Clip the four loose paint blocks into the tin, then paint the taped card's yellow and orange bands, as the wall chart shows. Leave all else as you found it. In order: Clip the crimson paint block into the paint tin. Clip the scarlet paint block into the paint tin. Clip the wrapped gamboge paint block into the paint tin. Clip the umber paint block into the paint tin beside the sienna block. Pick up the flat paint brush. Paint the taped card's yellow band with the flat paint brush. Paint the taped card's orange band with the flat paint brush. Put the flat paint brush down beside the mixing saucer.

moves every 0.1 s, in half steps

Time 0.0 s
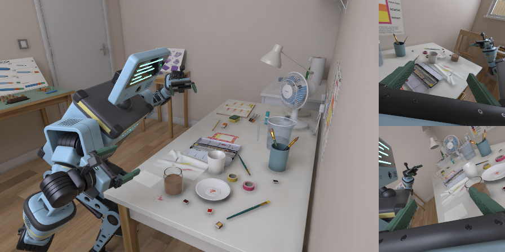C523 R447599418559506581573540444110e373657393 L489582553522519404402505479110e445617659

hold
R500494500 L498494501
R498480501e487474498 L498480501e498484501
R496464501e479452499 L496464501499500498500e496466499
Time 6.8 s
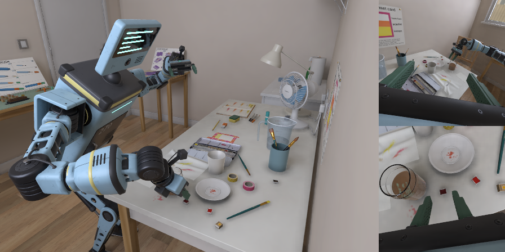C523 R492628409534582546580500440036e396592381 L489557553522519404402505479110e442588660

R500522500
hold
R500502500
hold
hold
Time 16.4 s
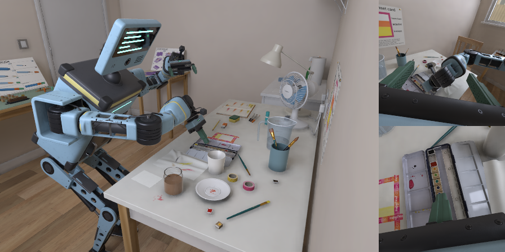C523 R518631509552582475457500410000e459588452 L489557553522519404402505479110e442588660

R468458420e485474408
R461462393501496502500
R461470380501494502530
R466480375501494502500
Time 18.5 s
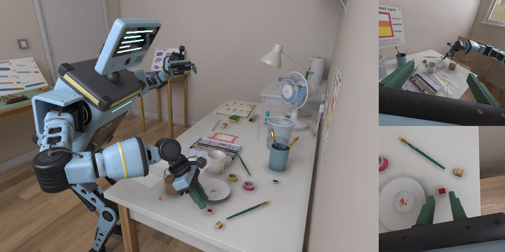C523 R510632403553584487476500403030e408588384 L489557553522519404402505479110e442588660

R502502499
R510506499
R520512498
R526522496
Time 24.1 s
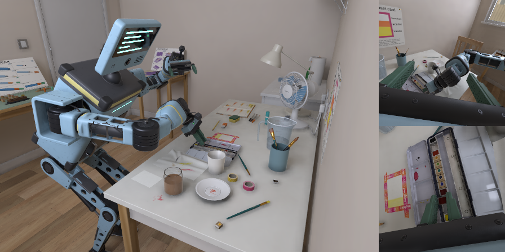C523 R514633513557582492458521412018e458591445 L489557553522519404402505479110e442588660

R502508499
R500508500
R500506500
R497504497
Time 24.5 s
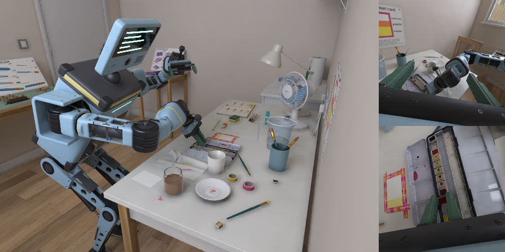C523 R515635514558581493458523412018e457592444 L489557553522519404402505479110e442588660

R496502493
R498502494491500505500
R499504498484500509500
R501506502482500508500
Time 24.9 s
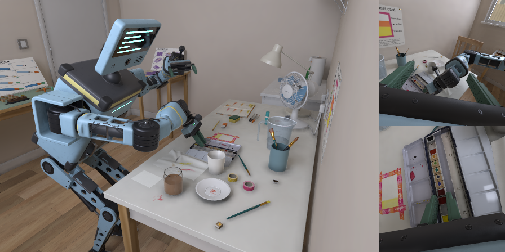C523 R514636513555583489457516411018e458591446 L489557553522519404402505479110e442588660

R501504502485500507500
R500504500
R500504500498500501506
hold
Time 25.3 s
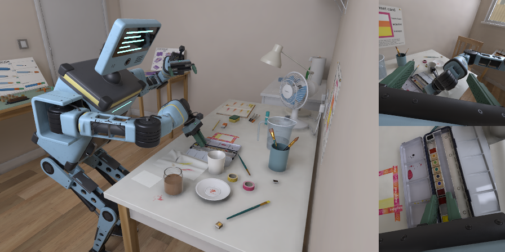C523 R514636513553583483457509410018e459590450 L489557553522519404402505479110e442588660

hold
hold
hold
hold
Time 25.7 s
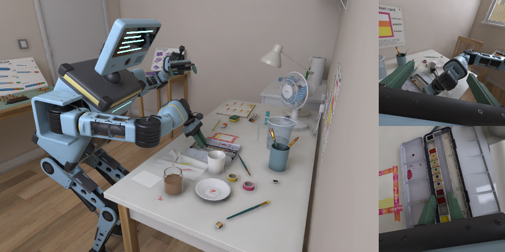C523 R514636513553583483457509410024e459590450 L489557553522519404402505479110e442588660

R500502500
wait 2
R500496500
R500490500498500501500
R503486501491500505500
R505488503485500507476
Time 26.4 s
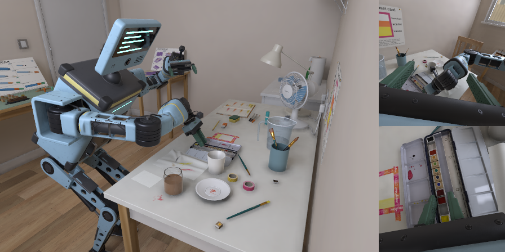C523 R514634513551584481457506410024e459588451 L489557553522519404402505479110e442588660

R505494503489500506500
R502498499
R499500498498500501500
R500502500
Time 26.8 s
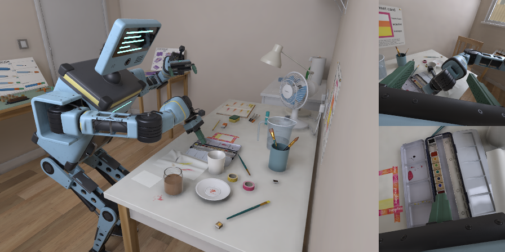C523 R515634513549584476457500410000e459587454 L489557553522519404402505479110e442588660

R500506500
R500508500
R502510499
R500510500
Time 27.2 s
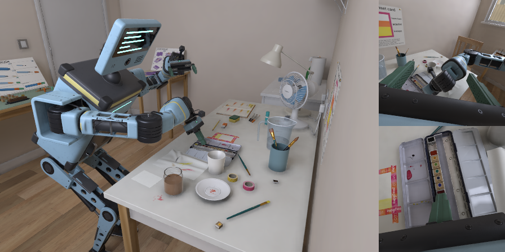C523 R515635513549584476457500410000e459588454 L489557553522519404402505479110e442588660

R500510500
R500510500
R500510500
hold
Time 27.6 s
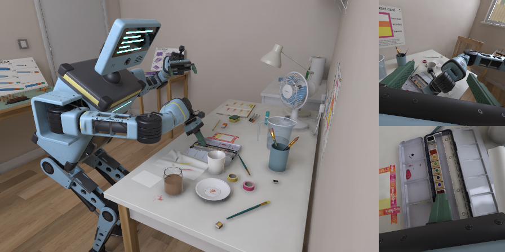C523 R515636513550583476457500410000e459588454 L489557553522519404402505479110e442588660

hold
R500500500
R500488500
R501472496
R502458487
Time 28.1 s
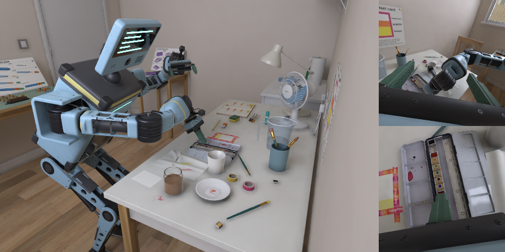C523 R515632512549584476457500410000e459587454 L489557553522519404402505479110e442588660

R501446458
R501436426500502500500
R504440396500506500500e481462409
R503450379500508500500
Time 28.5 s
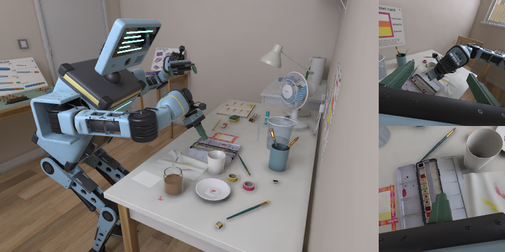C523 R515619495549584475455500411000e457580441 L489557553522519404402505479110e442588660

R502464371500510500500
R504474368500510500530
R505480366500512500500
R502486365498512501500
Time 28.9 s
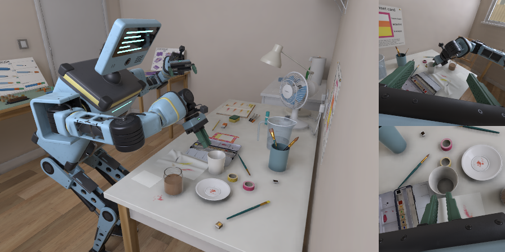C523 R516614470547583472449501414018e449577420 L489557553522519404402505479110e442588660

R502492365498512501500
R504496364500512500500
R504502364500512500500e445500434
R502508365499512498500e448500443
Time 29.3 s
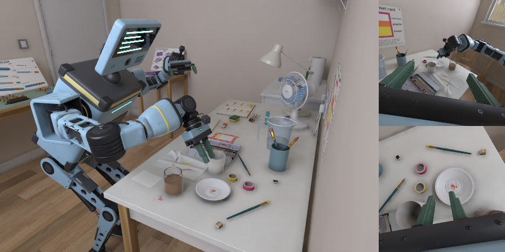C523 R517614437544583467440500420030e437578404 L489557553522519404402505479110e442588660

R503512367499512498500e450506451
R503518367498512501500e453510459
R501528367498512501500e454514462
R503536373499512498500e458516469
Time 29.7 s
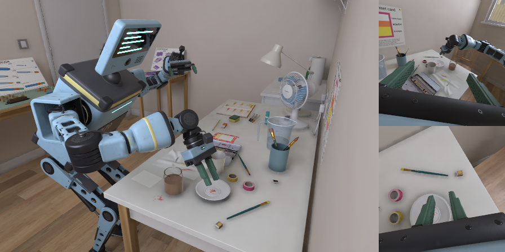C523 R517618408541583463433500425030e427579395 L489557553522519404402505479110e442588660

R501550386499510498500
R501556405499508498500
R500556441500506500500
R502542474
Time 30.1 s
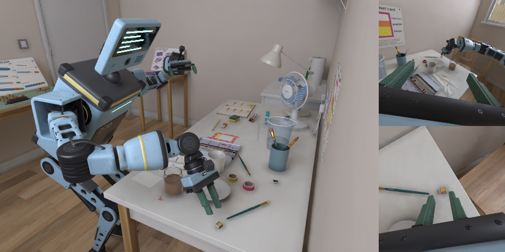C523 R517629391540583461429500429030e421585391 L489557553522519404402505479110e442588660

R501522496
hold
R500498500
hold
R502500499
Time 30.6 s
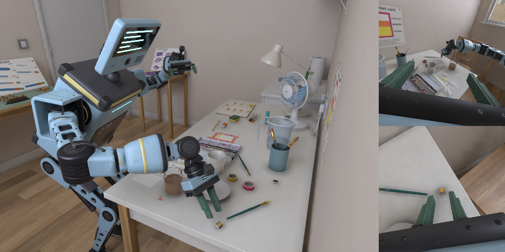C523 R517631390540583461429500429030e421586391 L489557553522519404402505479110e442588660

R508506493
R517514486
R522526482
R522534482
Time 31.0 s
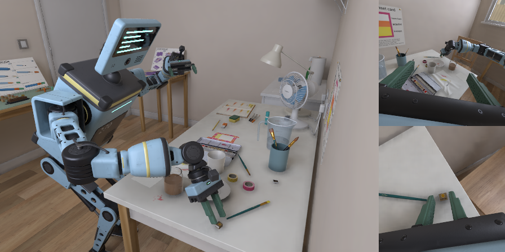C523 R521635387540583461429500429030e423587393 L489557553522519404402505479110e442588660

R513530489
R503520495
R500510500
hold
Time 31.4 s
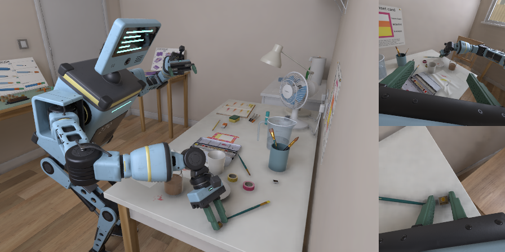C523 R522638386540583461429501429030e424589394 L489557553522519404402505479110e442588660

hold
R500496500501500502497
R498490501
R501490502
R500496500500500500489
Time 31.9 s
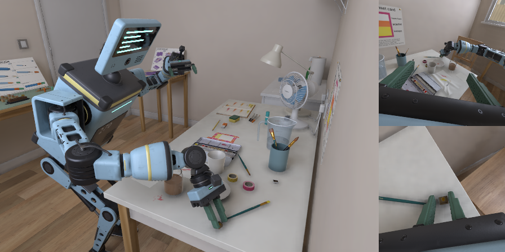C523 R522637387540583461429500429027e425589394 L489557553522519404402505479110e442588660

hold
R500500500
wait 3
R500498500
R497484505
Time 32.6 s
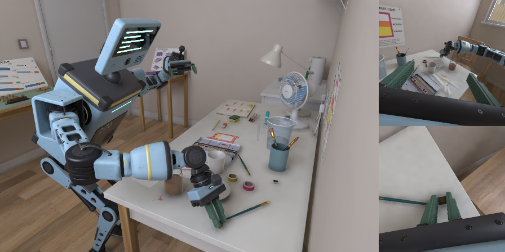C523 R522637387539583461429500429018e425589394 L489557553522519404402505479110e442588660

R491470518
R477462552
R463464586500496500500e488480489
R454472612500494500500e494482494
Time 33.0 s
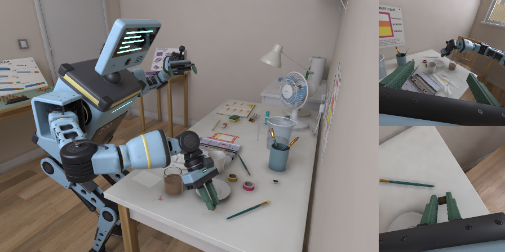C523 R516629400541583461431500428018e423585392 L489557553522519404402505479110e442588660

R454478624500492500500
R460484631500492500500
R464490634501490502500
R469494636501490502500e545496534
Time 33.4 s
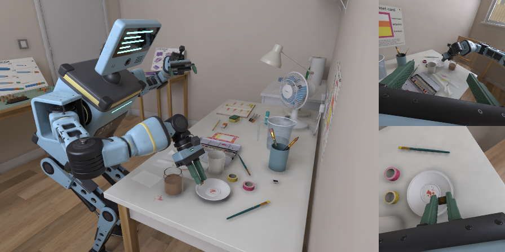C523 R509626424543583464435501424018e426584394 L489557553522519404402505479110e442588660

R471494636501490502500e555494545
R476496638500490500500e560498554
R479500637500488500500e563502566
R486502637501488502500e568502579
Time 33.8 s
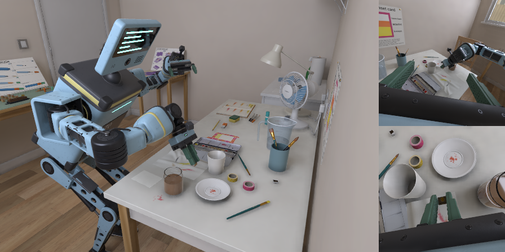C523 R503625458546583468442500418018e439584406 L489557553522519404402505479110e442588660

R490502638501488502500e566502588
R495502638500488500500e563492597
R496504638500488500500e557476604
R501506639500488500500e550480610
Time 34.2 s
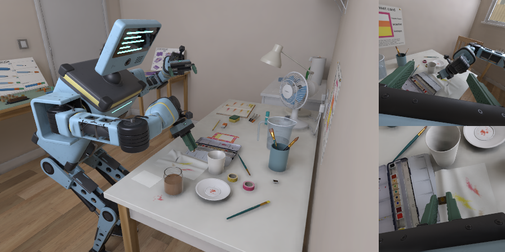C523 R502626487548583471449500414018e452582426 L489557553522519404402505479110e442588660

R507510637500490500500e541496613
R510514629500490500500
R515516617502490499500
R513518584502492499500
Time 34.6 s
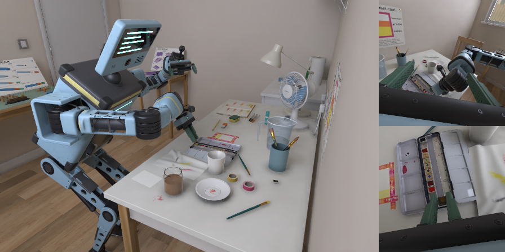C523 R504629514550583475455500410018e459582450 L489557553522519404402505479110e442588660

R509516548
R504510520502496499500
R502504506
hold
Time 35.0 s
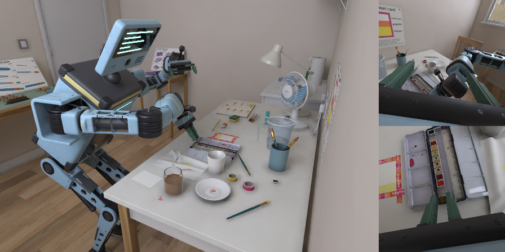C523 R505631518551583476457500410018e460584456 L489557553522519404402505479110e442588660

hold
R511502496509502495500
R521506493518504492500
R525508488522502491500
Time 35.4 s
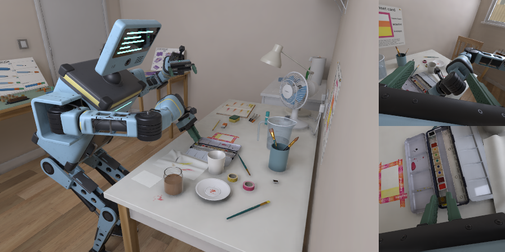C523 R508632517554583483456510411018e459585453 L489557553522519404402505479110e442588660

R523510488523500488500
R518508492518500490500
R509506495511500494500
R502506499506500498500
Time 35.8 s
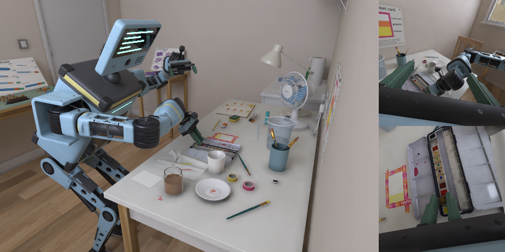C523 R511633516558581491457522412018e458588446 L489557553522519404402505479110e442588660

R500508500
R500506500
R499506498
R499504496
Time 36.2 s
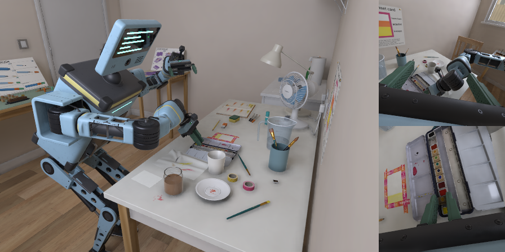C523 R511635515558581492457523413018e458589445 L489557553522519404402505479110e442588660

R498502492498500501500
R498502494491500505500
R499504498483500507500
R501506502483500507500
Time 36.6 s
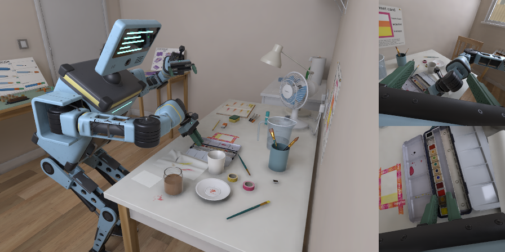C523 R511635515556582486456514411018e458589447 L489557553522519404402505479110e442588660

R501506502487500506500
R500504500493500504500
R500502500496500501506
hold
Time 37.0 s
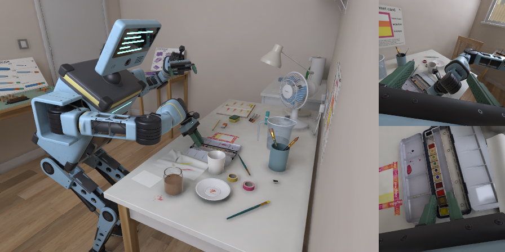C523 R511636515554582482456509411024e459588451 L489557553522519404402505479110e442588660

hold
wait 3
R500494500
R500488500498500501500
R503486501491500505500
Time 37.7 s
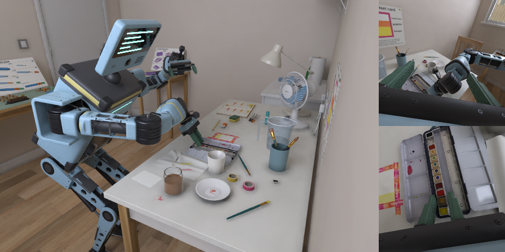C523 R511635515553582481456508411024e459587451 L489557553522519404402505479110e442588660

R505490503485500507500
R503494503489500506500
hold
hold
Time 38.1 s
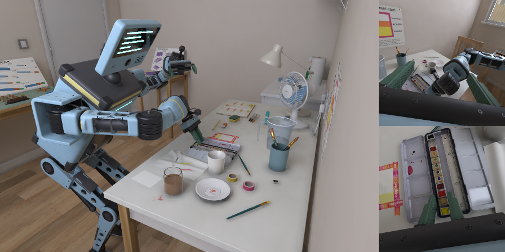C523 R511633515550583475456500410024e460585455 L489557553522519404402505479110e442588660

R500500500500500500476
hold
R502498499
hold
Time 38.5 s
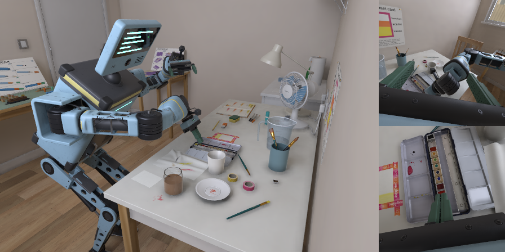C523 R511633515550583475456500410000e460585455 L489557553522519404402505479110e442588660

hold
R500502500
R500504500
R498506501
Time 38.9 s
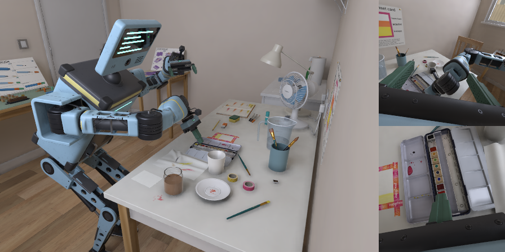C523 R511634515550583475456500410000e460585455 L489557553522519404402505479110e442588660

R500508500
R500510500
R500510500
R500510500
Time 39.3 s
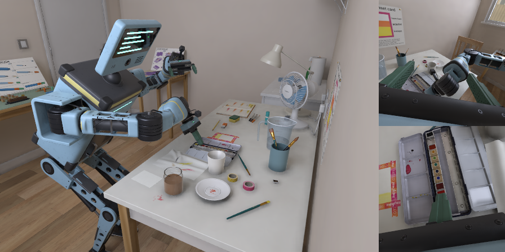C523 R511636515550583475456500410000e460586455 L489557553522519404402505479110e442588660

R500510500
R500510500
hold
hold
R500498500
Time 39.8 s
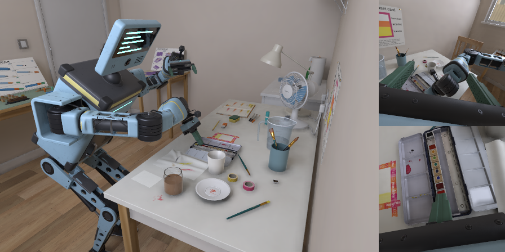C523 R511636515551583475456500410000e460587455 L489557553522519404402505479110e442588660

R499488498
R499476492e499478492
R500468479500498500500
R498462450500490500500
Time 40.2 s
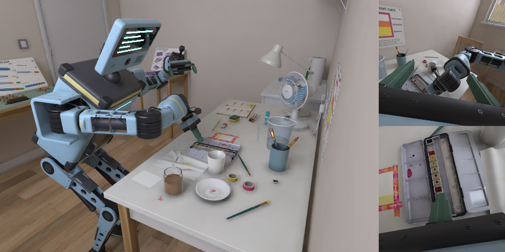C523 R511630512551583476457500410000e459583453 L489557553522519404402505479110e442588660

R497458419500482500500
R496458396500472500500
R495462386500464500530
R495468382500458500500
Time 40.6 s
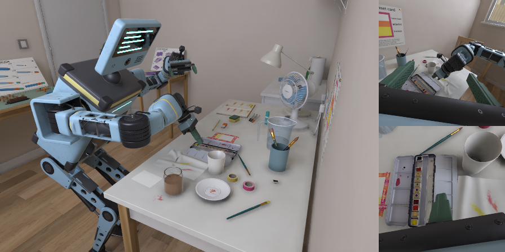C523 R510623493555583486475500403000e453579428 L489557553522519404402505479110e442589660

R496470384500454500500
R494472384500452500500e409490374
R493476382500452500500
R493478380500450500500
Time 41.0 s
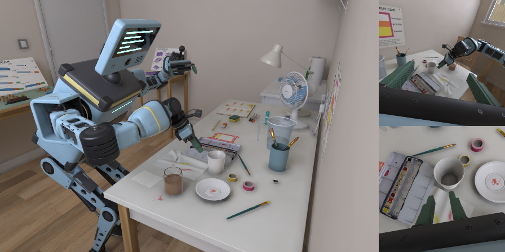C523 R509616467556582505510500400030e434577401 L489557553522519404402505479110e442589660

R491482383500450500500
R493482387500450500500
R491484389500450500500
R492488391500450500500
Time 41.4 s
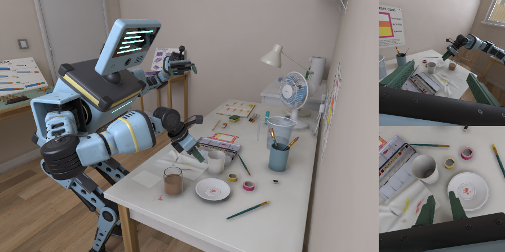C523 R507612439549582528549500413030e415580387 L489557553522519404402505479110e442588660

R490490392502450499500
R490492392502450499500e473504488
R489498396499452498500
R492504418499462498500
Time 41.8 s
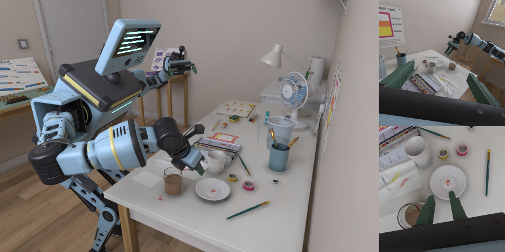C523 R505611417537582544576500435030e409581384 L489557553522519404402505479110e442588660

R493512447500474500500
R498510475498486501500
R499506492
hold
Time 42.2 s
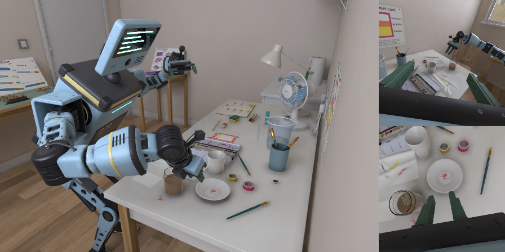C523 R504613412533582547581500442030e410582385 L489557553522519404402505479110e442588660

R500500500
hold
B504502502
B514506506
B527511511
